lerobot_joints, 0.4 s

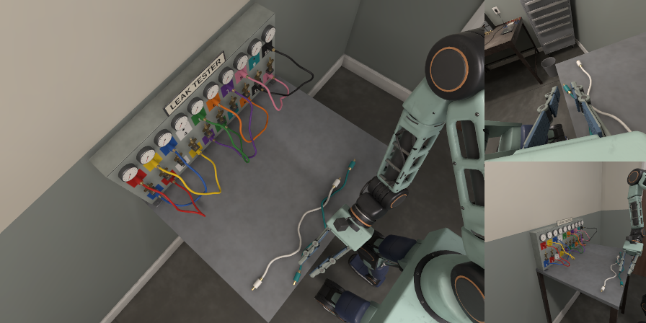R joints 37 54 9 145 -100 -43 -21, 263 130 68, 10 83 -56, 99 -12 0, 29. Torso joints 406. Base. Camera 319 224 938, 30 -21 -93, -75 -65 -10
{"j1.pos": 36.7, "j2.pos": 54.4, "j3.pos": 9.2, "j4.pos": 145.1, "j5.pos": -99.5, "j6.pos": -43.3, "j7.pos": -21.0, "grip.pos": 21, "t1.pos": 405.9, "forward.pos": 0.0, "left.pos": 0.0, "turn_left.pos": 0.0}

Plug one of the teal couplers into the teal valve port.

{"j1.pos": 25.4, "j2.pos": 55.8, "j3.pos": 9.3, "j4.pos": 134.7, "j5.pos": -113.9, "j6.pos": -44.3, "j7.pos": -7.4, "grip.pos": 21, "t1.pos": 405.8, "forward.pos": -0.1, "left.pos": 0.0, "turn_left.pos": 0.0}
